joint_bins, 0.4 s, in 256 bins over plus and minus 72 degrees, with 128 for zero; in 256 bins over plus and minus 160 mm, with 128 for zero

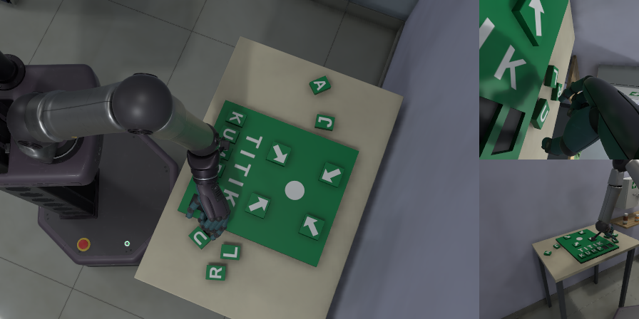R joints 11 50 9 119 88 -62 -74, 387 -195 54, -49 -53 -70, 73 -68 0, 44, tips 15 6 124, 15 87 126, 7 44 74, -10 41 66, -22 39 60. Torso joints 707. Base. Camera 479 -350 1395, 0 23 -97, 100 -2 0

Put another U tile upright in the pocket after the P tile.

131 132 126 125 127 130 130 116 128 128 128 128 128 128 128 128 128 128 128 128 128 128 128 128 128 128 128
